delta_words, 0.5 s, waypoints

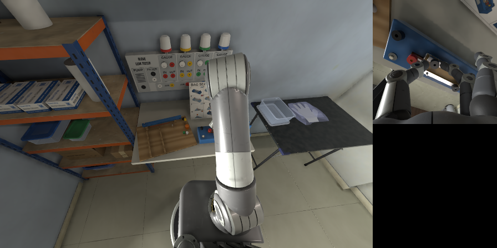R 222 733 559, 1 100 0, 81 -1 58, 26, tips 0 -26 175, 30 100 174, 0 23 177, -30 99 175. Base. Camera 1683, 0 79 61, 100 0 0

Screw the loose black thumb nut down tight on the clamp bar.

R down 1 ccw 29 open 5t500499501i500523484m500502501r500521486 B500500500
